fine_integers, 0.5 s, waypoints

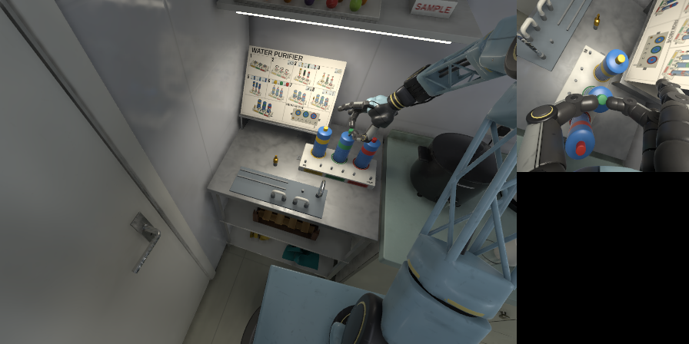R 767 39 1016, 6 50 -86, 92 30 23, 11, tips 0 -19 158, 30 98 175, 0 15 160, -30 99 175. Base. Camera 11 222 1673, 57 15 -81, 25 -97 0
76693,3877,101624,-15916,-23269,-6722,1084,0,-1920,15806,3034,9800,17533,0,1494,15990,-3034,9899,17512,0,0,0

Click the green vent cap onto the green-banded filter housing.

76927,3490,101077,-16167,-23059,-6943,0,0,-1412,15527,3034,9826,17518,0,788,15603,-3034,9876,17524,-16,0,1
